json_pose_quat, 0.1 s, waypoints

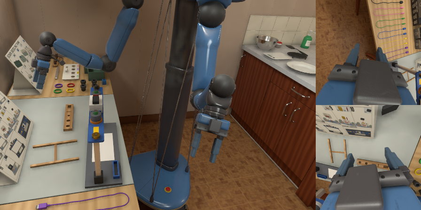R 524 -445 234, 37 -6 -93, -38 -92 -9, 94. L 541 465 313, 56 14 -81, 47 -87 18, 51. Base. Camera 1091 632 813, -72 -46 -52, -57 81 8
{"right": {"position": [0.524, -0.445, 0.234], "rotation": [0.010, -0.962, 0.200, -0.188], "gripper": 0.094}, "left": {"position": [0.541, 0.465, 0.313], "rotation": [0.011, 0.917, 0.257, 0.304], "gripper": 0.051}, "base": [0.000, 0.000, 0.000]}

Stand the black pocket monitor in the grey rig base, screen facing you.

{"right": {"position": [0.523, -0.444, 0.235], "rotation": [0.005, -0.962, 0.202, -0.185]}, "left": {"rotation": [0.008, 0.917, 0.260, 0.302]}, "base": [0.041, 0.012, 0.049]}
